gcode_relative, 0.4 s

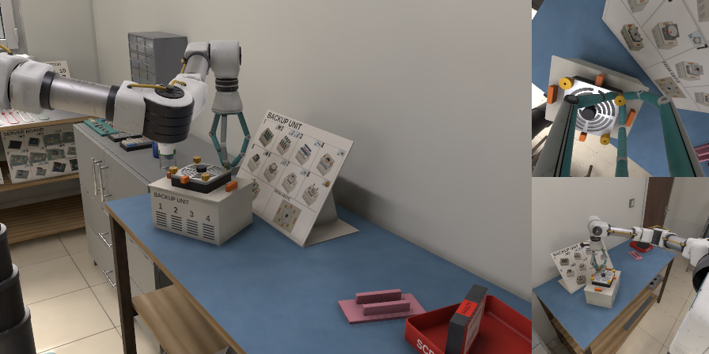R 617 -162 998, 0 0 -100, 28 -96 0, 16, tips 0 -15 199, 11 6 199, -11 11 199. Base. Camera -37 -1368 1463, 51 79 -35, 84 -54 1

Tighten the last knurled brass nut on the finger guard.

G91 G1 X0.0 Y0.0 Z0.0 A0.0 B0.0 C0.0 S1.0
M100 (thumb) 0.0 -2.1 1.0
M100 (index) 3.6 1.2 1.8
M100 (middle) -0.9 3.2 1.3
